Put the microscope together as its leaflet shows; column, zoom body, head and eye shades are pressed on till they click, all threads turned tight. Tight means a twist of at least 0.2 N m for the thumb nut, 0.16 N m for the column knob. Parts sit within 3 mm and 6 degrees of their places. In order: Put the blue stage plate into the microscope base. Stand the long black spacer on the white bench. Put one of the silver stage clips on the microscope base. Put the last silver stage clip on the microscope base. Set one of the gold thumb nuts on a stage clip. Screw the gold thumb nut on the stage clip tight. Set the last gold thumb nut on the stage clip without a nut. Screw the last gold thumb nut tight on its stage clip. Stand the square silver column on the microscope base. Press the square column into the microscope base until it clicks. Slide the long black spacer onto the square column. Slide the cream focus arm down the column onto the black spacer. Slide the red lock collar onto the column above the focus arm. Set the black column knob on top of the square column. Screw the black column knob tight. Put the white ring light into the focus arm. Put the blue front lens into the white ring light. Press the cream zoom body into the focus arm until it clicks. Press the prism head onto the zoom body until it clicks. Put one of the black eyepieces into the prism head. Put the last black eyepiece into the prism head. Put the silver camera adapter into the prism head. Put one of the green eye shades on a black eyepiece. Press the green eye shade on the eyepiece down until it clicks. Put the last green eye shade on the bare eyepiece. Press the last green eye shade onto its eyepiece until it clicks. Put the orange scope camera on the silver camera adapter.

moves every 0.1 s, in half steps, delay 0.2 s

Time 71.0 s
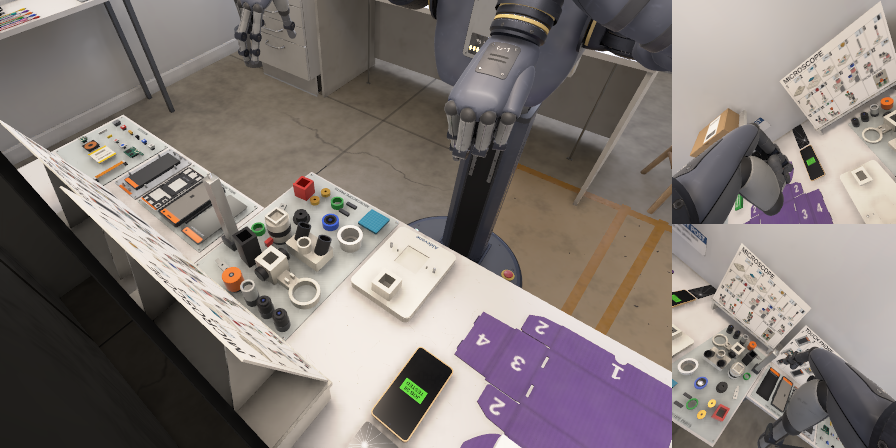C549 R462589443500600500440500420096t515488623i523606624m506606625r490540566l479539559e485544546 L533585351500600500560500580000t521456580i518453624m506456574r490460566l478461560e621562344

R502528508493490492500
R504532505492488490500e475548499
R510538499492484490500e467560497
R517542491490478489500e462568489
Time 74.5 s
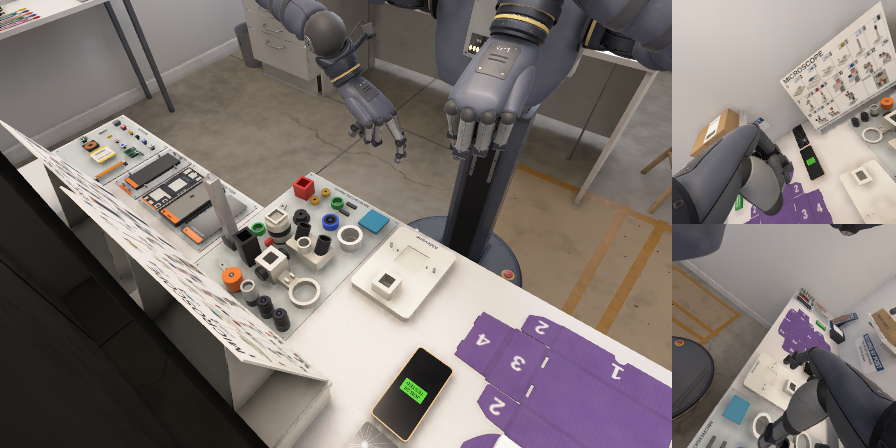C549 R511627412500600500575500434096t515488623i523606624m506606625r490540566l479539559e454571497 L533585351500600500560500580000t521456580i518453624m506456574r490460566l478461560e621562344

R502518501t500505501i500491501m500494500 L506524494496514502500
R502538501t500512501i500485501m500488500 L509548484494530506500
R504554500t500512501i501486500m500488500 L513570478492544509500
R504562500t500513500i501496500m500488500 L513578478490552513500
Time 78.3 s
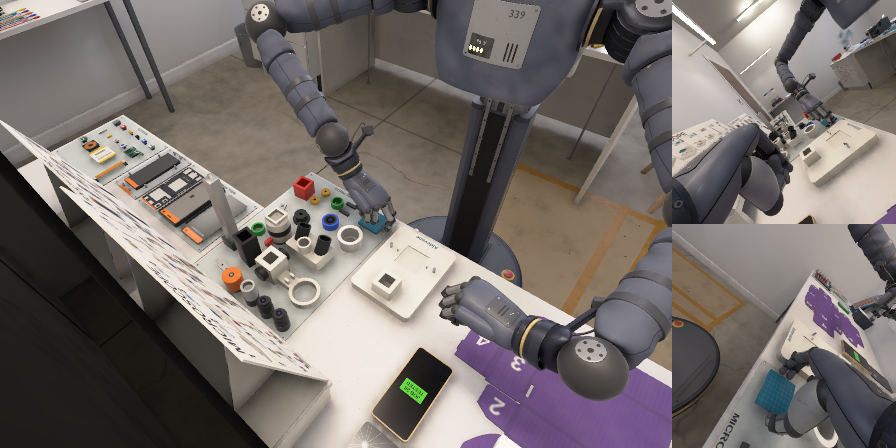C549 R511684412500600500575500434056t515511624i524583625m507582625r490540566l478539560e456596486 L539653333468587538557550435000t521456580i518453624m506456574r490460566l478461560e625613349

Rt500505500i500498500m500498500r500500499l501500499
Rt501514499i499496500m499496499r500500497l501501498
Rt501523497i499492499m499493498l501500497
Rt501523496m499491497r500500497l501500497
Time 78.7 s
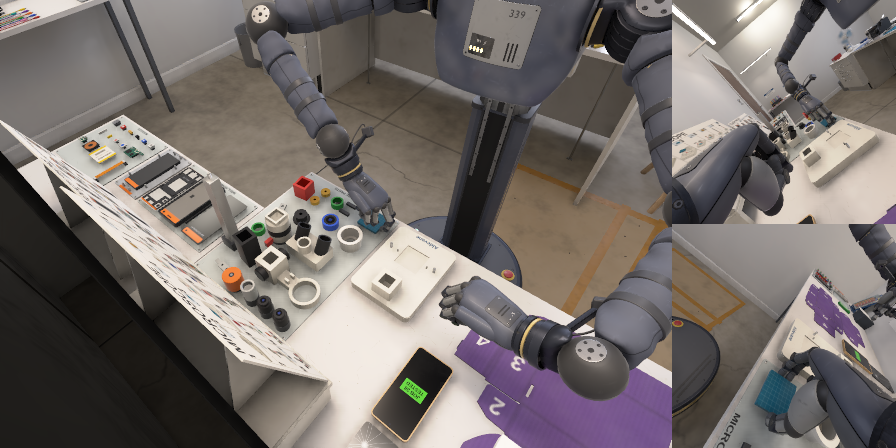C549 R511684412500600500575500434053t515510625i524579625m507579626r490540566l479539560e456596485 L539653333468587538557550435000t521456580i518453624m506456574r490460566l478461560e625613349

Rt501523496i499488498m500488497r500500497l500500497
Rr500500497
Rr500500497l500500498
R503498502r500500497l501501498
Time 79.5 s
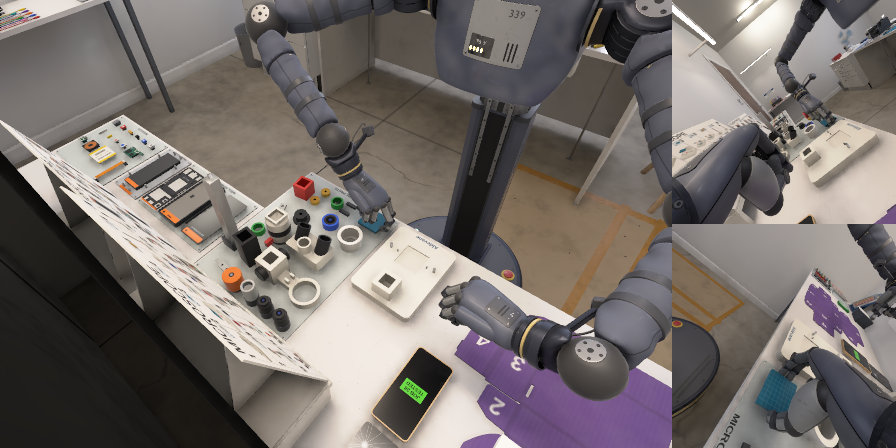C549 R511683411500600500573500432050t515514624i523579625m506579625r490540559l479540553e456595486 L539653333468587538557550435000t521456580i518453624m506456574r490460566l478461560e625613349

R527480462500554500500r499501499l500501499
R524488463500556500500
R522494466500556500500
R523496469500556500500r500502499
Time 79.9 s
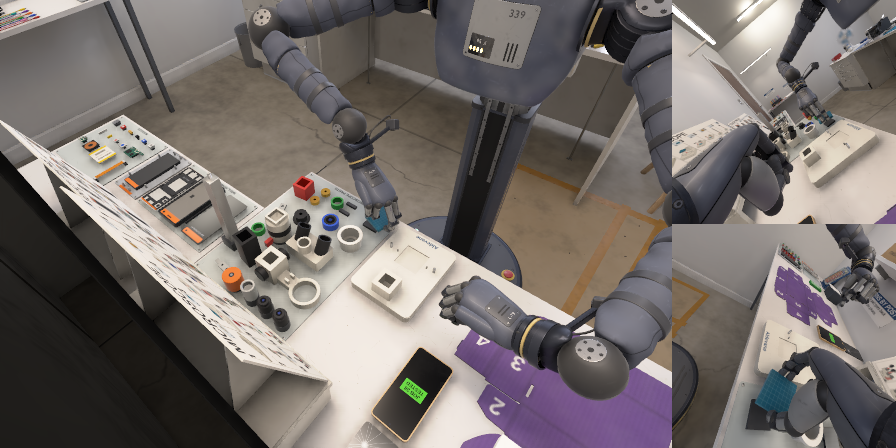C549 R516675405500600500547500412050t515514624i523579625m506579625r490541557l479541552e457601486 L539653333468587538557550435000t521456580i518453624m506456574r490460566l478461560e625613349

R520496470499556502500e524548454
R520496470497554501500e528544449
R520498470498554499500e533544443
R523500469500554500500e539546437
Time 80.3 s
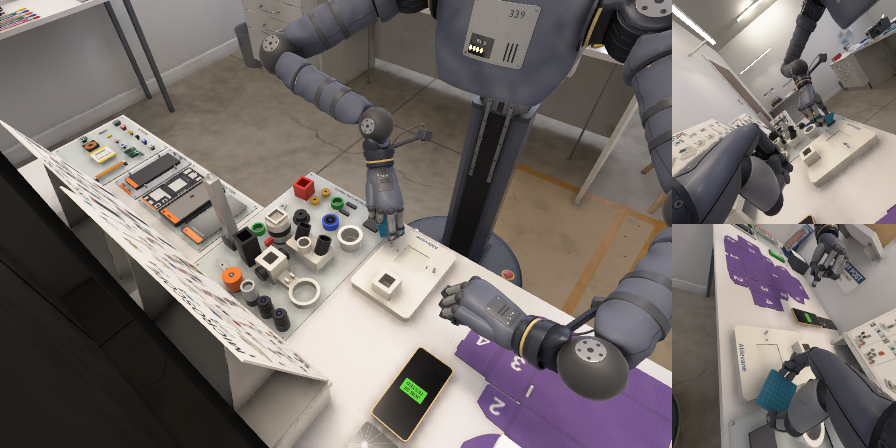C549 R520674398500600501507500400050t515514624i523579625m506579625r490543556l478542551e462612480 L539653333468587538557550435000t521456580i518453624m506456574r490460566l478461560e625613349

R524500467502554501500e546544429
R524502463500554500500e552540426
R528506456500554500500e561538422
R529510454500552500500e568536424
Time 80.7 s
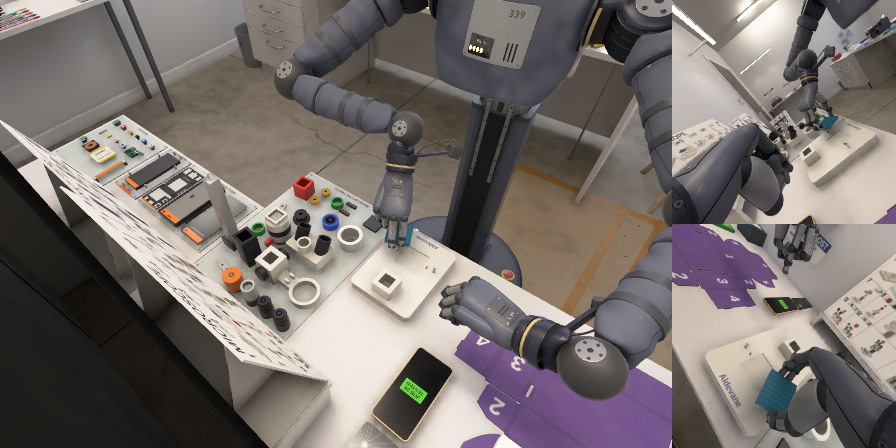C549 R524673391501600500468500405050t515514624i523579625m506579625r490543556l478542551e470622468 L539653333468587538557550435000t521456580i518453624m506456574r490460566l478461560e625613349

R524524467501538503500
R514534485501522503500
R505526496
hold
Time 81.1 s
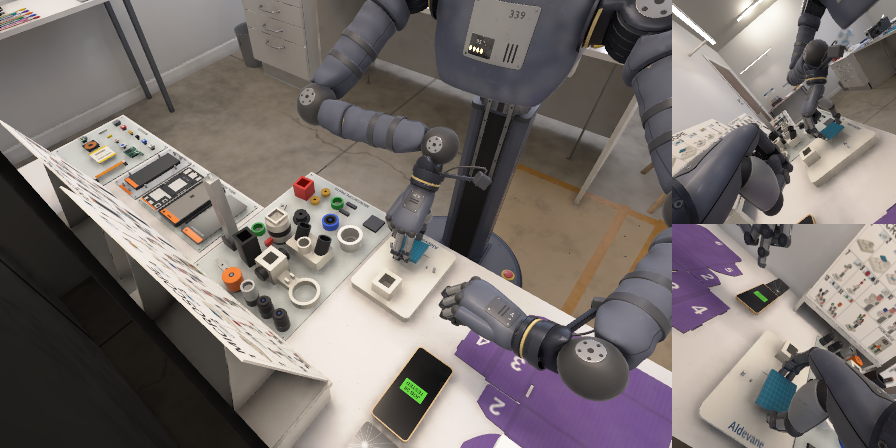C549 R530676382501600500437500423050t515514624i523579625m506579625r490543556l478542551e483630454 L539653333468587538557550435000t521456580i518453624m506456574r490460566l478461560e625613349

hold
hold
hold
hold
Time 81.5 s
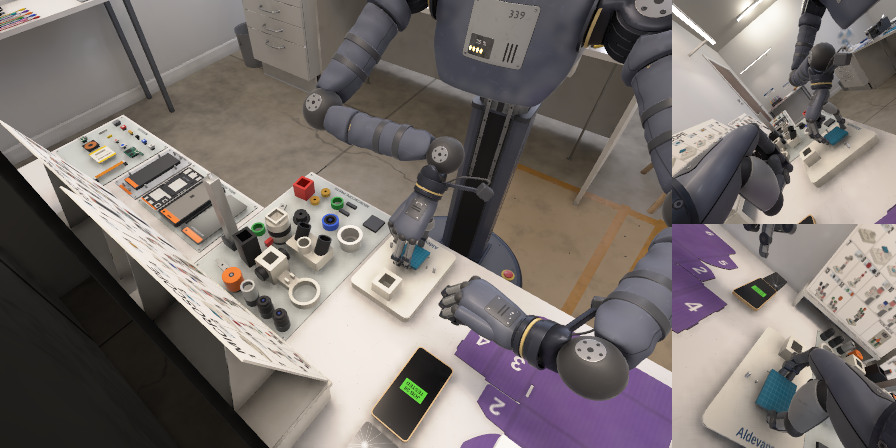C549 R530679381500600500434500425050t515514624i523579625m506579625r490543556l478542551e485632453 L539653333468587538557550435000t521456580i518453624m506456574r490460566l478461560e626613349

hold
R499508502499500497500
R498512499502500497500
R500510500
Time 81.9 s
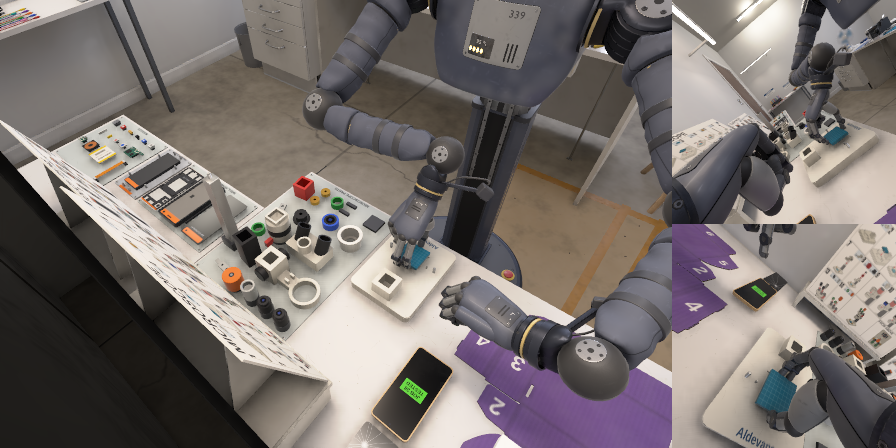C549 R530679381500600500434500425050t515514624i523579625m506579625r490543556l478542551e485632453 L539653333468587538557550435000t521456580i518453624m506456574r490460566l478461560e626613349

hold
R502502501
hold
hold
hold
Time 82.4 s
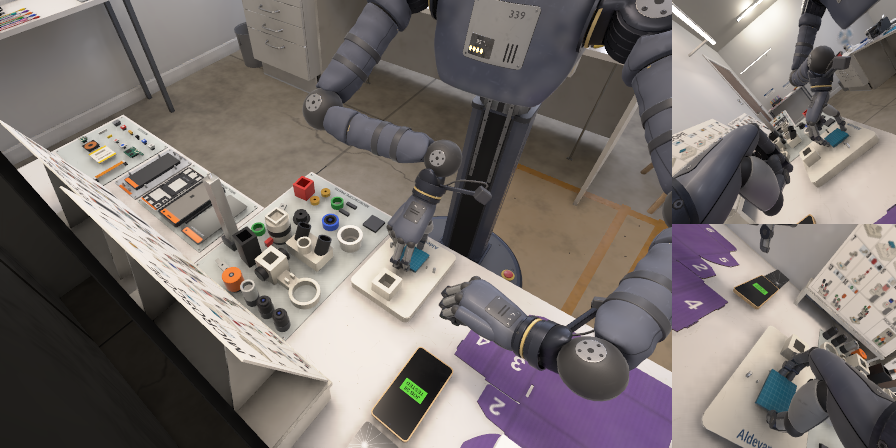C549 R530680381502600501434502425050t515514624i523579625m506579625r490543556l478542551e485632454 L539653333468587538557550435000t521456580i518453624m506456574r490460566l478461560e626613349

hold
R503502502
R503504502500498500500t501517497i500491499m500491498
Rt500506500i500497500m500497500
Rt500499500i500501500m500501500
Rt500498500i500502500m500502500
Rt500498500i500504500m500504500
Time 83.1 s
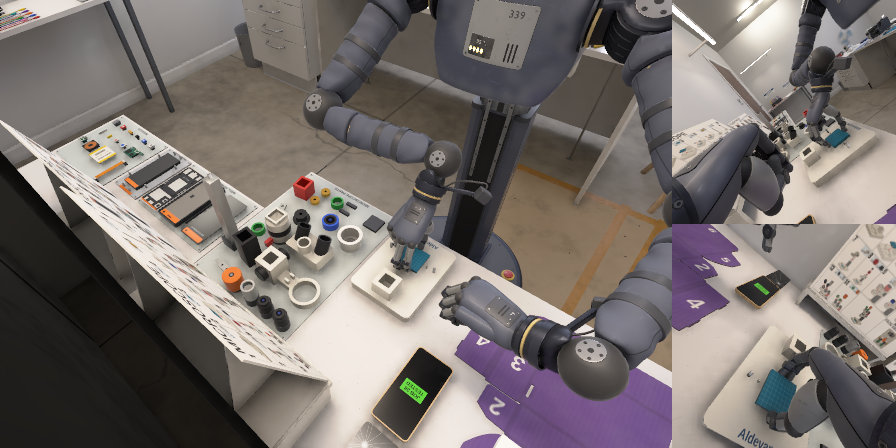C549 R530681381502600501435502424052t515512625i524579625m507580625r490543556l478542551e485632454 L539653333468587538557550435000t521456580i518453624m506456574r490460566l478461560e626613349

Rt500497500i500504500m500504500
Rt500496500i500505500m500505500r500498504l500499501
Rr500499503l501498505
Rr500498507l500499504
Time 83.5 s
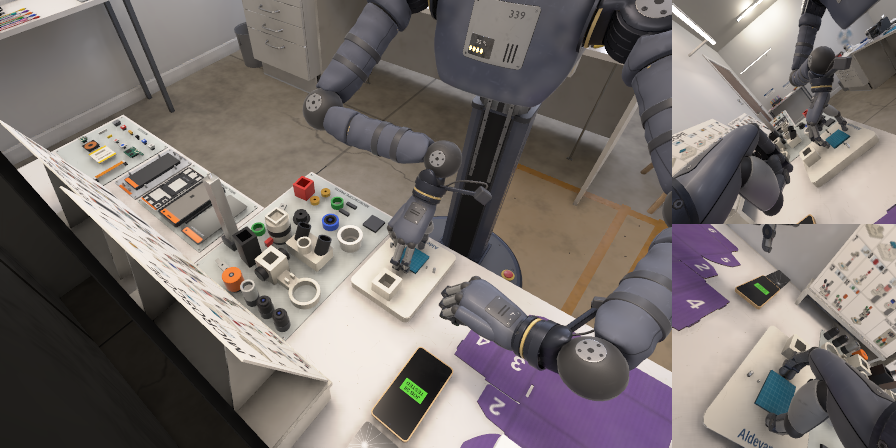C549 R530681381502600501435502424059t515509625i524584625m507584625r490543556l478542551e485632454 L539653333468587538557550435000t521456580i518453624m506456574r490460566l478461560e626613349

Rr500500504l500499503
Rr500500504l500500502
Rr500500502
Rr500500502l500500502
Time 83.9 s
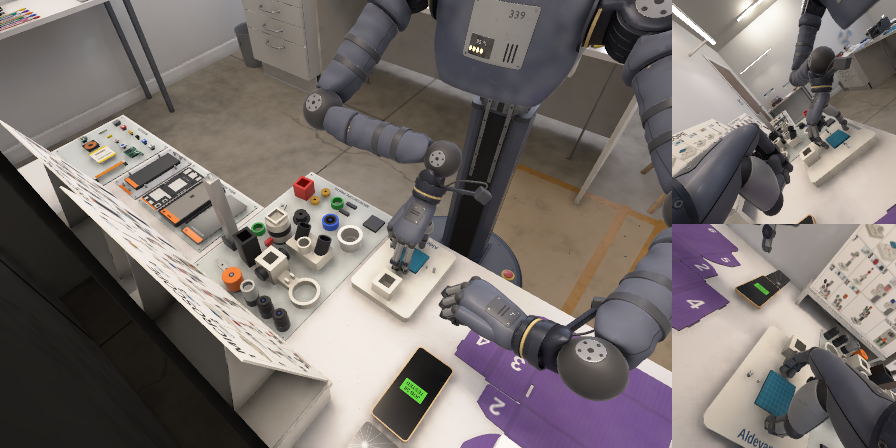C549 R530681381502600501435502424064t515507625i524586625m507586625r490541562l478540556e485632454 L539653333468587538557550435000t521456580i518453624m506456574r490460566l478461560e626613349

hold
Rr500500502l500500502
R501496503t500504500i500496500m500496500r500499502l501499502
R496474502i500495500m500495500r500499501
R486452504500502500500t500504500i500495500m500495500
R458444505502502501500t500501500i500499500m500499500e467466504
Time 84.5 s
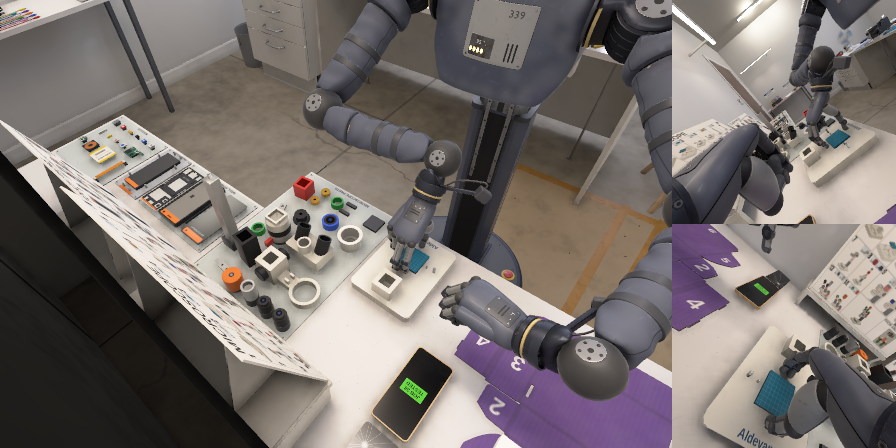C549 R530680381502600501435502424061t515509625i524584625m507584625r490541566l478539559e485632454 L539653333468587538557550435000t521456580i518453624m506456574r490460566l478461560e626613349

R427452510502502504500t500507500i500497500m500497500r500500499l500501499e453458521
R407462513504504505500t500502500i500499500m500499500r499500500l500501500e448458534 L501500503
R401474514504504505500t500506500i500496500m500496500r500500499e452462539
R400480513504504505500t500499500i500501500m499500500r500500501l500500501
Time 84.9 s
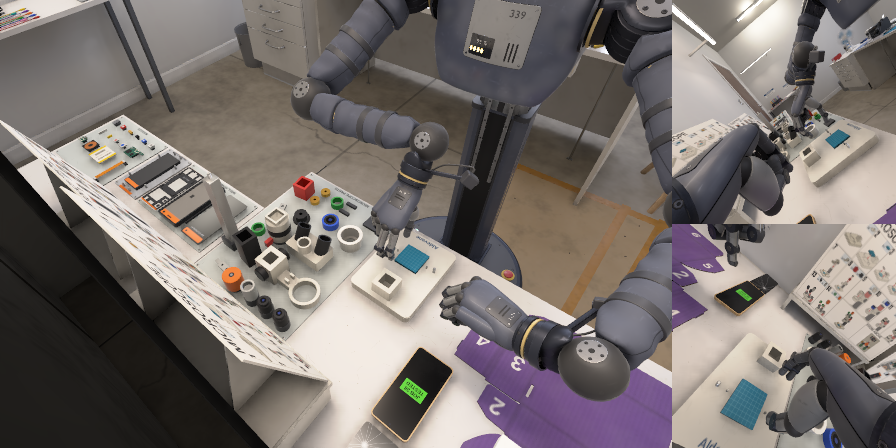C549 R519669382500600502434502425052t515514625i524580625m507581625r490540566l479539559e479626456 L539653333467587538557550435000t521456580i518453624m506456574r490460566l478461560e625613349

R400484513503506506500i500501500m500501500
R400486513505506507500
R400486513507506508500
R398486512507506508500e475466527
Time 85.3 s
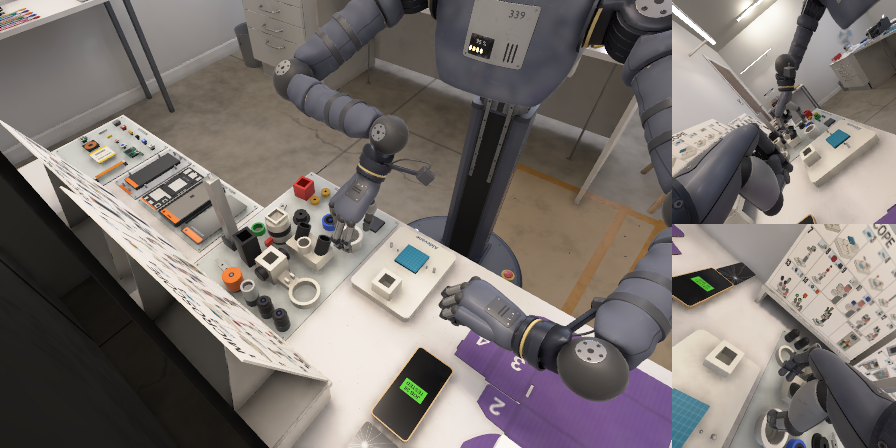C549 R497665384496600505431501428051t515514625i524580625m506580625r490540566l478539560e469619465 L539653333468587538557550435000t521456580i518453624m506456574r490460566l478461560e625613349

R398486512505506507500e478466526
R398486512506506506500e481470524
R400486513506506506500e485474517
R400486513504506505500
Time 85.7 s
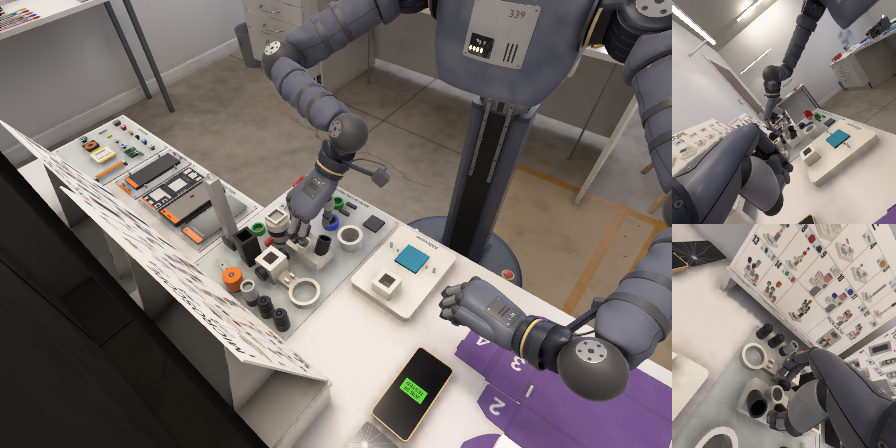C549 R475662386491599510428501431052t515514625i524580625m507581625r490540567l478539560e463612472 L539653333467587538557550435000t521456580i518453624m506456574r490460566l478461560e625613349

R400488513503504506500
R400492513503504506500
R404496514502504504500
R427508510501502503500
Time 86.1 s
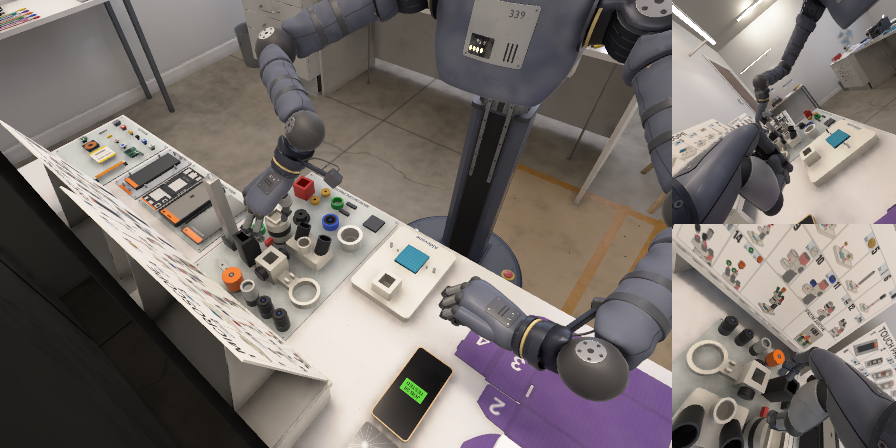C549 R453659388488598514425500434052t515514625i524580625m507581625r490540567l478539560e460607478 L539653333468587538557550435000t521456580i518453624m506456574r490460566l478461560e625613349

R457522507501500503500
R484520504
R496508502
hold
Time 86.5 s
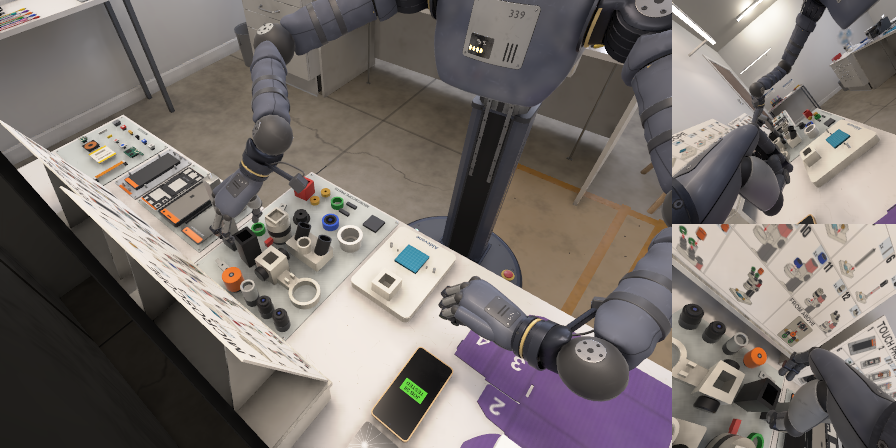C549 R439661389487598516424500435052t515514625i524580625m507581625r490540567l478539560e459606481 L539653333468587538557550435000t521456580i518453624m506456574r490460566l478461560e625613349

hold
hold
R503520502
R504540500t500504500i500496500m500496500e507512481
R503548502t500505500i500495500m500495500
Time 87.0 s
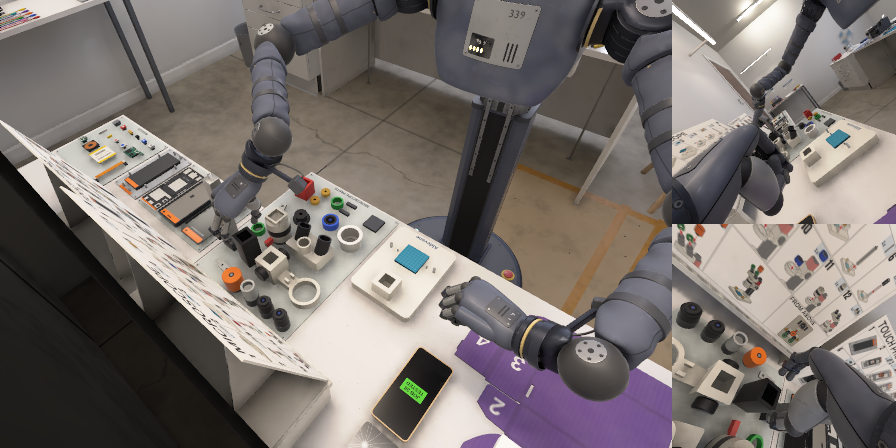C549 R438661389486598515424500435052t515514625i524580625m507581625r490540567l478539560e459606481 L539653333468587538557550435000t521456580i518453624m506456574r490460566l478461560e625613349

R500538500t500505500i500495500m500495500
R501524503t500505500i500495500m500495500
Rt500504500i500495500m500495500
Rt500504500i500495500m500495500
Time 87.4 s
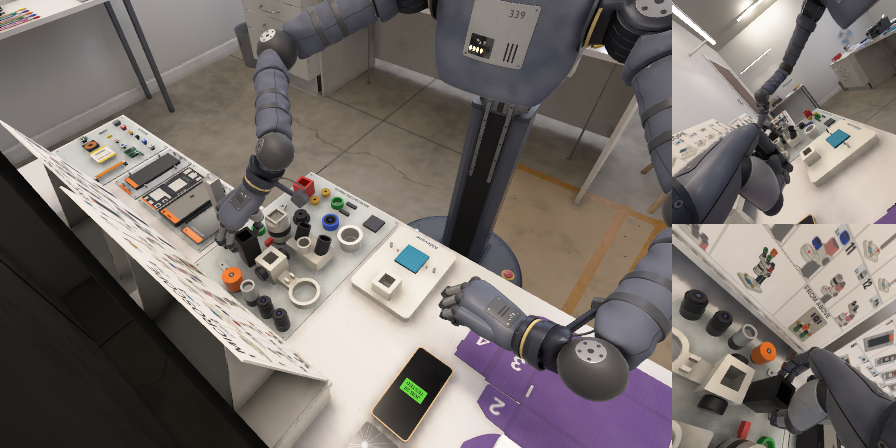C549 R439670389487598516424500434042t515518625i524575625m507575625r490540567l478539560e460609480 L539653333468587538557550435000t521456580i518453624m506456574r490460566l478461560e625613349

Rt500499500i500499500m500498500
Rt501507499i499498500m500498499r500500499l501500499
Rt501514497i499495499m500495498r500500497l501500497
Rt501520495i499492498m499493497
Rt501517496m499492498r500500497l501500497
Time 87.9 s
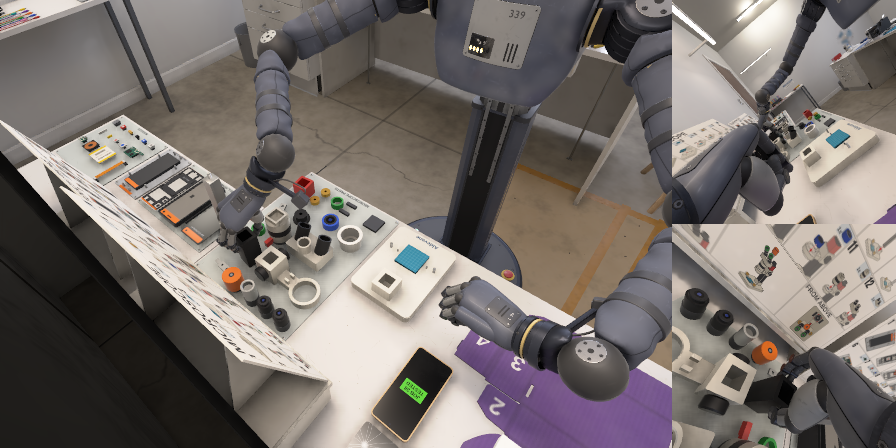C549 R439671389486598515424500434038t515519625i524572626m507572626r490540566l479539560e460609480 L539653333468587538557550435000t521456580i518453624m506456574r490460566l478461560e625613349

Rt501517496i499490498m499490497r500500497l501500497
Rr500500497
R502496501r500500497l500500498
R502470501r500500497l500500498
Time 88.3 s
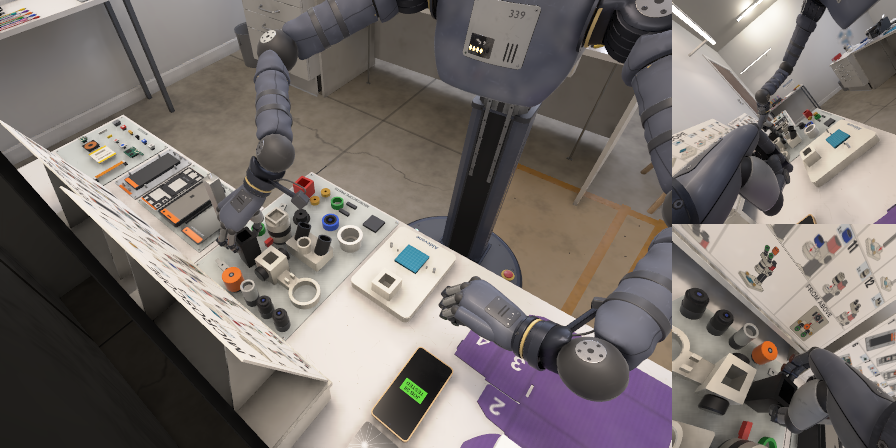C549 R439671389486598515424500435035t515522624i523572625m506572625r490540562l479539556e460609480 L539653333468587538557550435000t521456580i518453624m506456574r490460566l478461560e625613349

R503440502
R508414498500498500500t501518496m500491498r500501497l500501498
R517404491500496500500
R536412475500494500500e496468463
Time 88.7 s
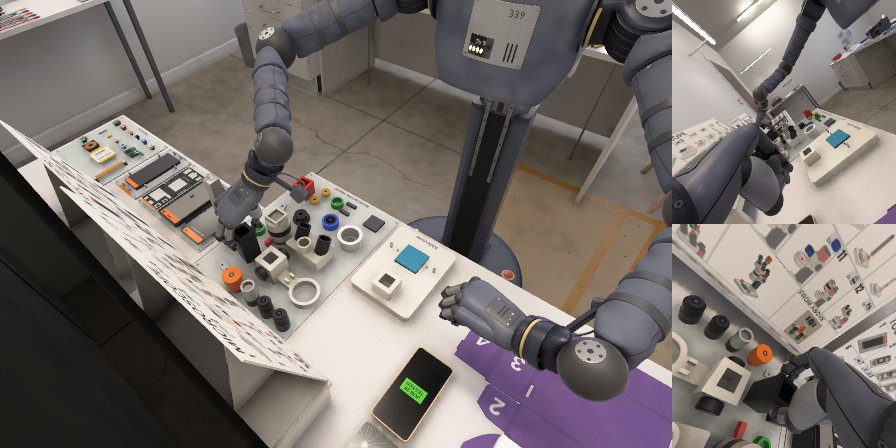C549 R439665389486598515424500435035t515522624i523572625m506571625r490540559l479540553e459607480 L539653333468587538557550435000t521456580i518453624m506456574r490460566l478461560e625613349

R556436456500494500500m500491497r499501499l500501499e504476442
R574468441500494500500
R581498436502494501500
R581522436502494501500r500502499
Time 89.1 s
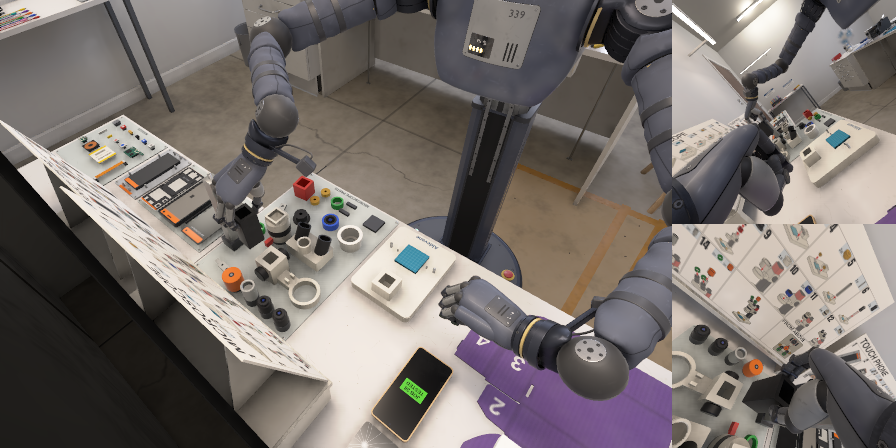C549 R445647384486598514427499432035t515522624i523572625m506571626r490541557l479541552e458601476 L539653333468587538557550435000t521456580i518453624m506456574r490460566l478461560e625613349

R580532438500494500500
R580536438500494500500e541520422
R580536438500494500500e545518422
R578536437499494502500e551520425
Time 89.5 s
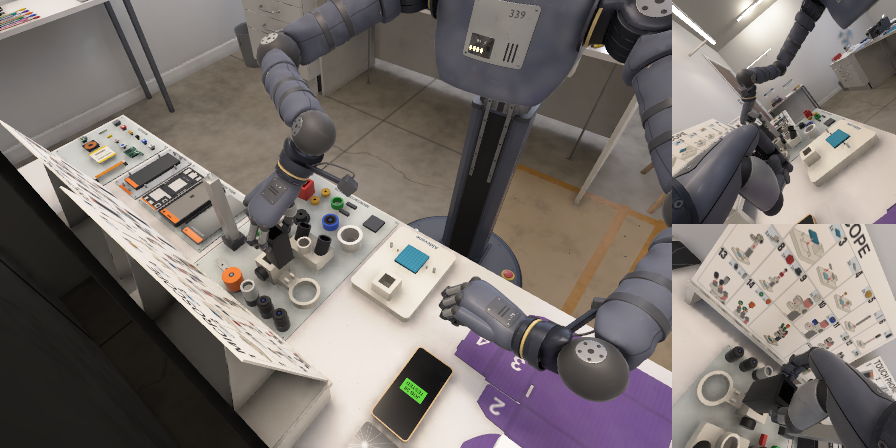C549 R462650370485598515430500429035t515522624i523571625m506571625r490543556l478541551e464604460 L539653333468587538557550435000t521456580i518453624m506456574r490460566l478461560e625613349

R577540439498494499500e554518427
R575542442
R570544448500498500500
R548546465499498502500
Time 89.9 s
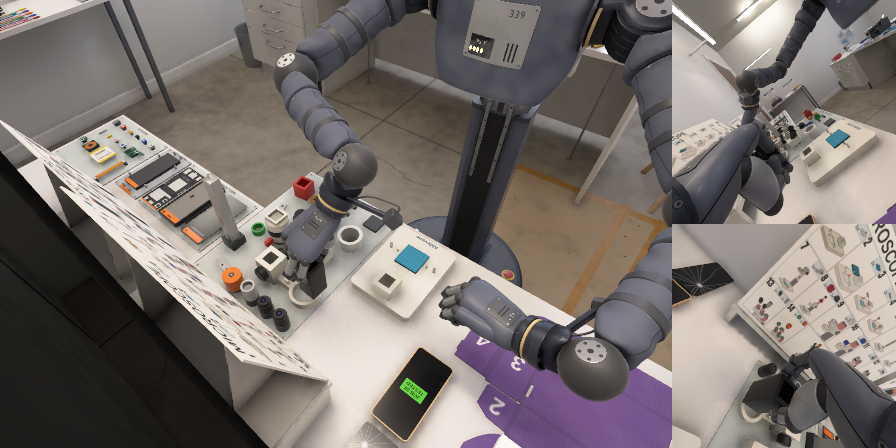C549 R479658356484598514433500426035t515522624i523571625m506571625r490543556l478541551e474608446 L539653333468587538557550435000t521456580i518453624m506456574r490460566l478461560e625613349

R522544485
R505528499
R501510503
hold
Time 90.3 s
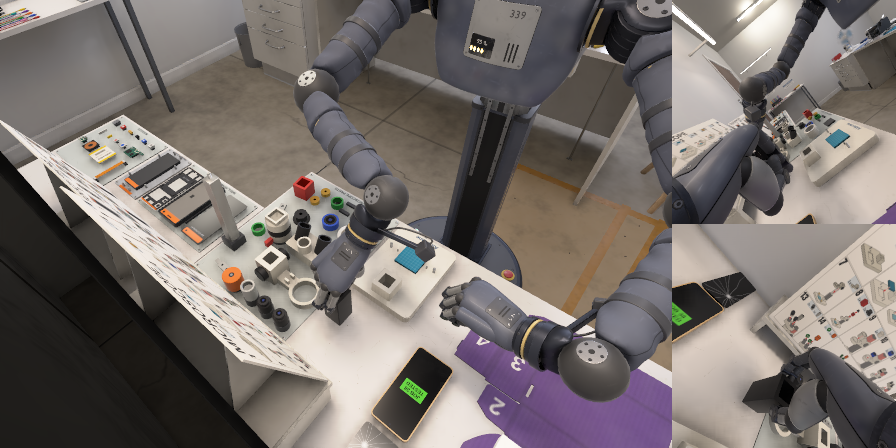C549 R489667348484598514434500425035t515522624i523571625m506571625r490543556l478541551e484612437 L539653333467587538557550435000t521456580i518453624m506456574r490460566l478461560e625613349

hold
hold
hold
hold
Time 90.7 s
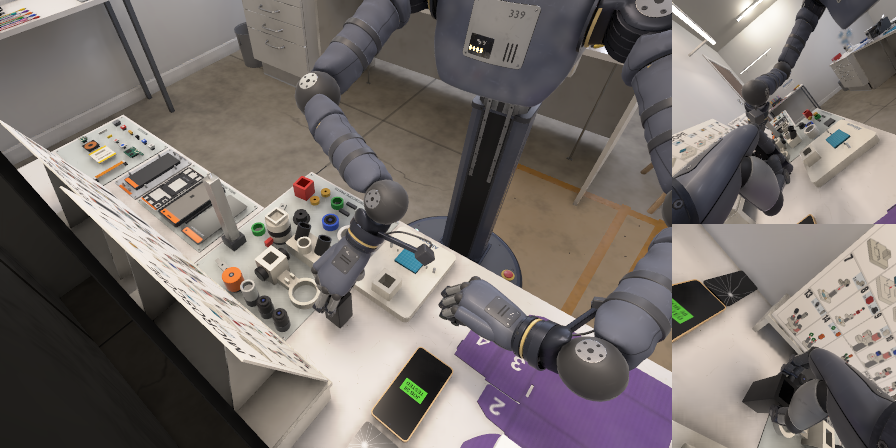C549 R489668348484598513434499425035t515522624i523571625m506571625r490543556l478541551e484613437 L539653333468587538557550435000t521456580i518453624m506456574r490460566l478461560e625613349

hold
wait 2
R500498504t500518496
hold
hold
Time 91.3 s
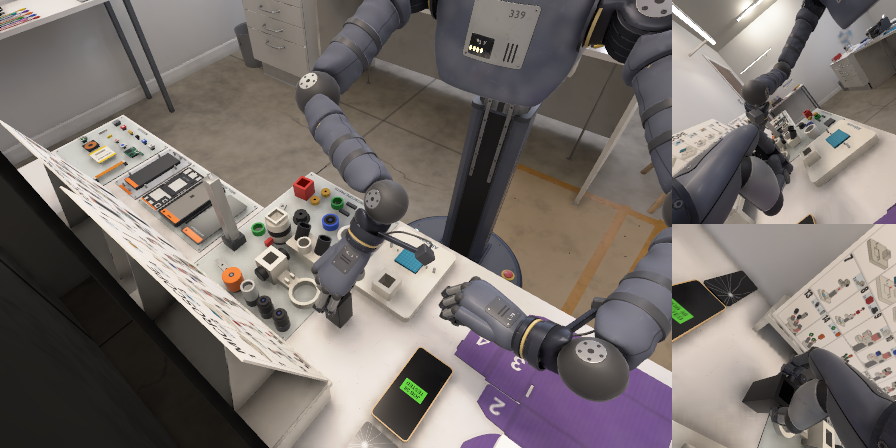C549 R489668348484598513434499425035t515522624i523571625m506571625r490543556l478541551e484613437 L539653333468587538557550435000t521456580i518453624m506456574r490460566l478461560e625613349

hold
R503512502t501513498i500493499m500493498
R505522503501498503500t500505499i500498499m500498499
R505518503t500499500i500501500m500501500
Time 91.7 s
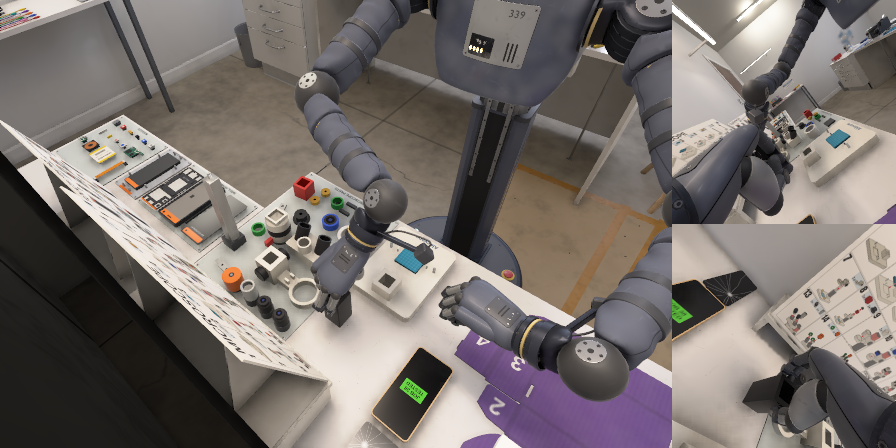C549 R489668348484598513434499425035t514521624i523571625m506571625r490543556l478541551e484613438 L539653333468587538557550435000t521456580i518453624m506456574r490460566l478461560e625613349

R503506502499500502500t500498500i500503500m500502500
Rt500497500i500503500m500503500
Rt500496500i500504500m500504500
Rt500495500i500505500m500506500r500498504l500499502
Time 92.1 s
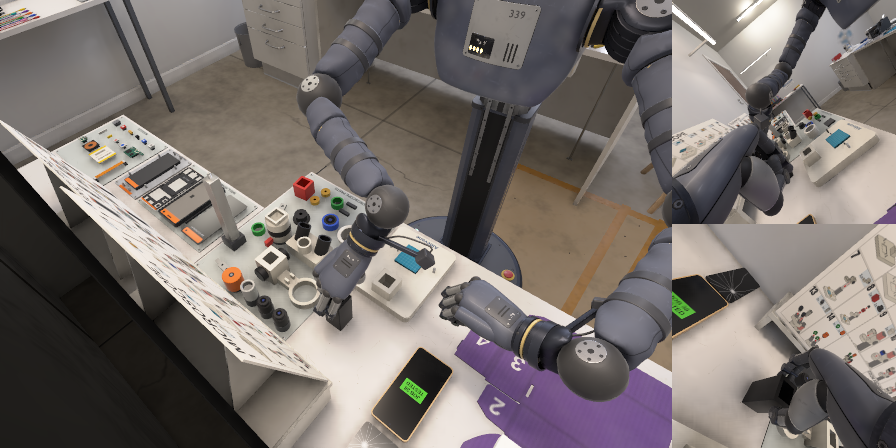C549 R489671348482598513434499425039t514519625i524573625m507573626r490543556l478541551e485614438 L539653333468587538557550435000t521456580i518453624m506456574r490460566l478461560e625613349

Rt501497500i500504500r500499503l500498505
Rr500498507l500499504
Rr500500502
Rt500498500i499502500m500499499r500500501l501500502
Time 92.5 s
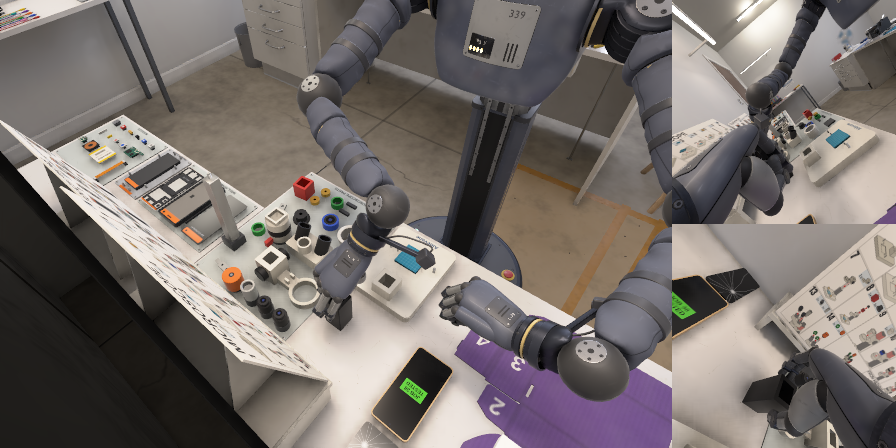C549 R490671348483598513434498425049t514515624i524578625m507579626r490542559l478540554e485614438 L539653333468587538557550435000t521456580i518453624m506456574r490460566l478461560e625613349

Rt500492501i498509501m499486493
Rt500483501i495518501m498471477r500499501
Rt500478499i494522499m499468459r500500502l500500502
Rt501482497i494517497m501481463r500500502
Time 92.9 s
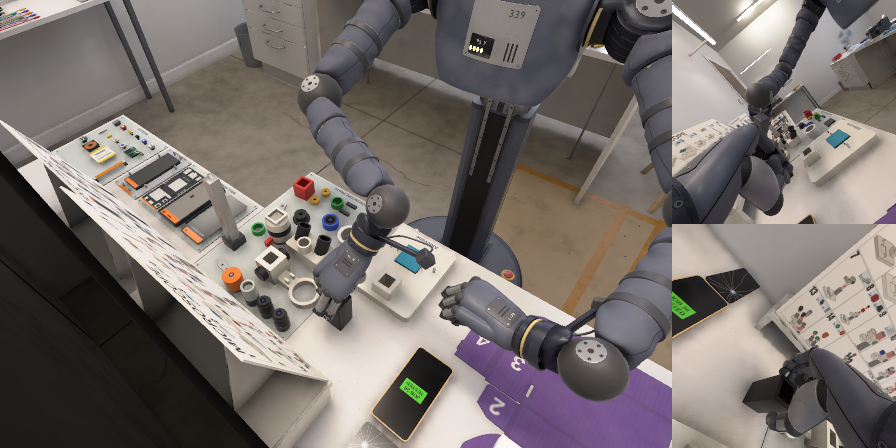C549 R490671348483598513434498425053t515510625i522585626m506571621r490541561l479540557e485614438 L539653333468587538557550435000t521456580i518453624m506456574r490460566l478461560e625613349

Rm501492477r500500502l500500502
Rt500496499m501497491r500500502
Rm500499494r500500502
hold
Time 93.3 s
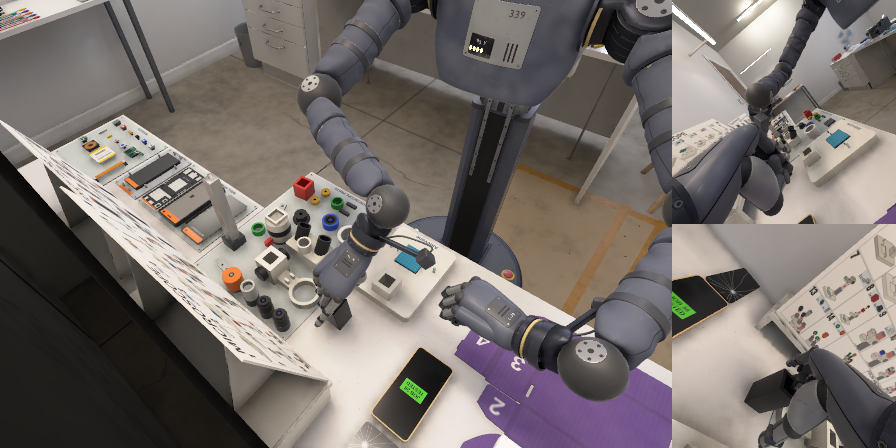C549 R490671348483598513434499425071t515489623i516605624m506544580r490541564l478540559e485614438 L539653333468587538557550435000t521456580i518453624m506456574r490460566l478461560e625613349

Rr500499501
Ri499499500m500500499
R498494511500502500500t500508501i499491501
R493486519498504499500t500511501i500489501
R488484528498506499500t500513501i500485497
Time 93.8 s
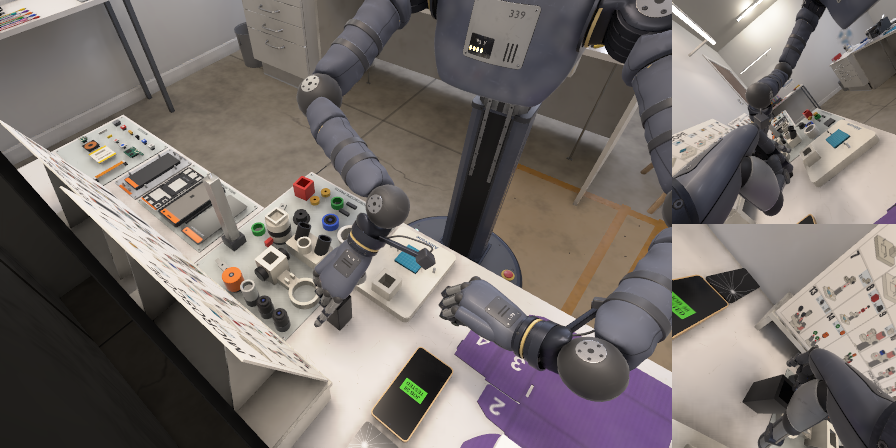C549 R490671348483598513434499425071t515488623i515605624m506544575r490540566l478540559e485614438 L539653333468587538557550435000t521456580i518453624m506456574r490460566l478461560e625613349

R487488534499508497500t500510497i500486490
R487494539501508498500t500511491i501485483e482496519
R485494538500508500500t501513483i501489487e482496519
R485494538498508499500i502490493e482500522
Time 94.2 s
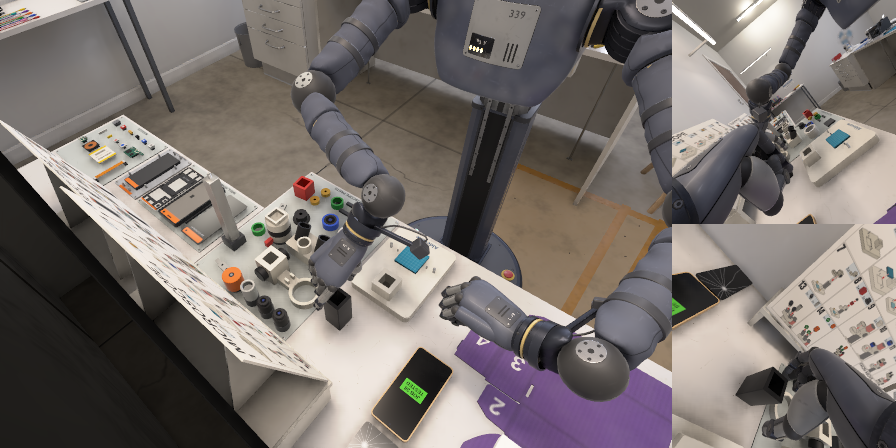C549 R487668353484598513431499427047t515502624i515586621m506543575r490540566l478540559e481614441 L539653333468587538557550435000t521456580i518453624m506456574r490460566l478461560e625613349

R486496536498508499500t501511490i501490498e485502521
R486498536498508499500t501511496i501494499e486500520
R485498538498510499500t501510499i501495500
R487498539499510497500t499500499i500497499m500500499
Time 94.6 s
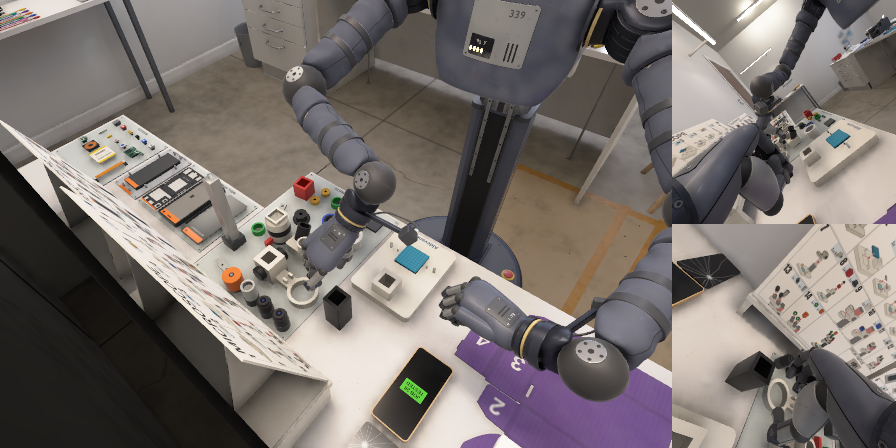C549 R484667361486598513427499432026t516517608i517572608m506543575r490540566l478540559e476614447 L539653333467587538557550435000t521456580i518453624m506456574r490460566l478461560e625613349

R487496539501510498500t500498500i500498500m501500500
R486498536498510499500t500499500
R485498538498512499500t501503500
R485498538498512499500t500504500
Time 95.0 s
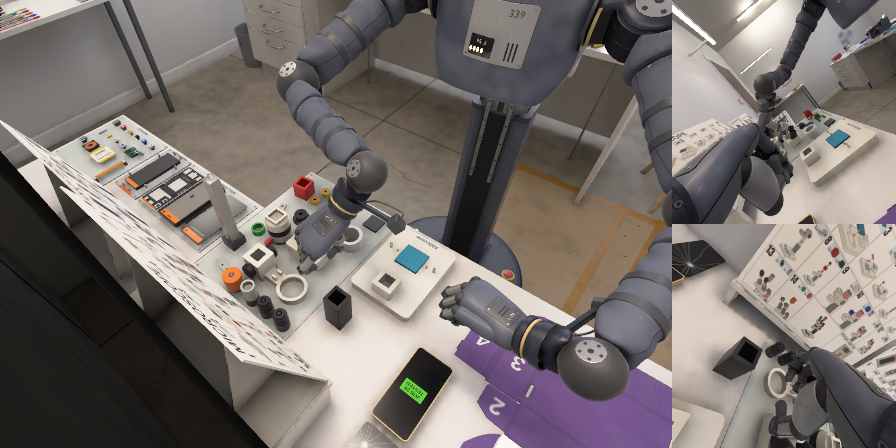C549 R481666368488598513422499437017t516523606i517567607m506543574r490540566l478540559e472614453 L539653333468587538557550435000t521456580i518453624m506456574r490460566l478461560e625613349

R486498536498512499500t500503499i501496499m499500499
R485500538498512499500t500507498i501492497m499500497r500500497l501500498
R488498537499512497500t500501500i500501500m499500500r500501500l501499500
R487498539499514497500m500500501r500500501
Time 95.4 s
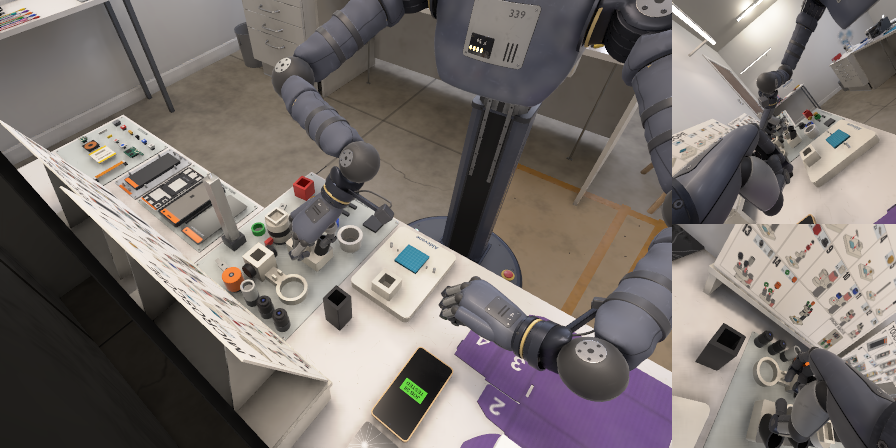C549 R477666376490599513417499444014t517526606i518566607m507543574r490540566l478540559e469615459 L539653333468587538557550435000t521456580i518453624m506456574r490460566l478461560e625613349

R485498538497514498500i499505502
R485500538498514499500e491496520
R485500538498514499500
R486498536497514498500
